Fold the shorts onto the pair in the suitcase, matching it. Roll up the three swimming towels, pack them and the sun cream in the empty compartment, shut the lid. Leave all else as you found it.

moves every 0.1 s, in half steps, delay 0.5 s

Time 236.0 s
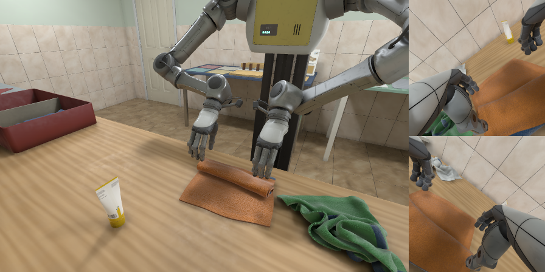C527 R501594405496600493452492412071t511507634i524594635m506594635r488595631e458536499 L544594382496600493547508588071t512493634i525405636m506405635r489405631e616498362

R489504464500498500500 L492504467502496499500
R491506469502498499500 L494506470502498499500
R493506473502498499500 L495508474502498499500
R494506477e504490475 L495508480502498499500
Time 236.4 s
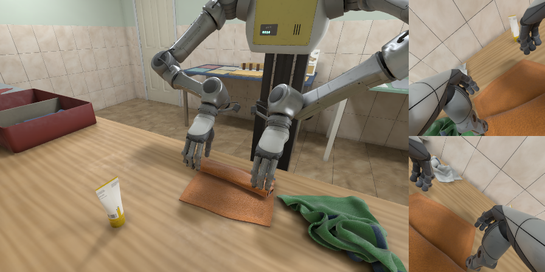C527 R497595393497600496454495412071t511507634i525594635m506594635r488595631e459533490 L541595371498600495546505588071t511493634i525405636m506405635r489405631e617495361

R494508483502498499500e502492480 L497508486502498499500
R496510489e504498486 L497510492502498499500
R498512494502498499500 L499514496
R499516498 L500518500e489514506
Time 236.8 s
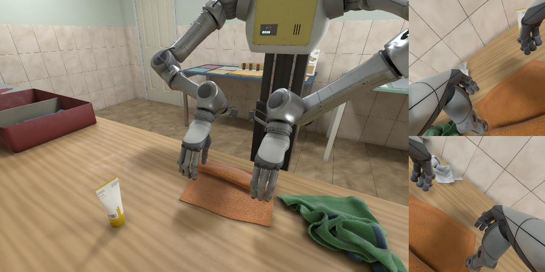C527 R495596385498600497455496411071t511507634i525594635m506594635r488595631e460532484 L539596364498600497544503590071t511493634i525405636m506405635r489405631e616493360

R503526501 L503526501e490520508
R501534504 L501534504e491526510
R503536503 L501534502
R501532502 L503530501
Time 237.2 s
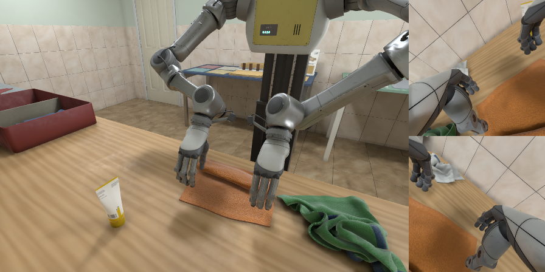C527 R493599380499600499457499410071t511507634i525594635m506594635r488595631e461531480 L537599359499600499543501590071t511493634i525405636m506405635r489405631e616494361

R501524502 L501522502
R501516502 L501514502
R503508501 L501506502
hold
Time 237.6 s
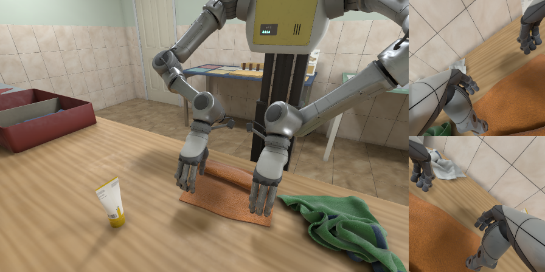C527 R493604380499600499457499410071t511507634i525594635m506594635r488595631e463533479 L537605359500600499543501590071t511493634i525405636m506405635r489405631e614498362

hold
R499498503 L503498501
hold
hold
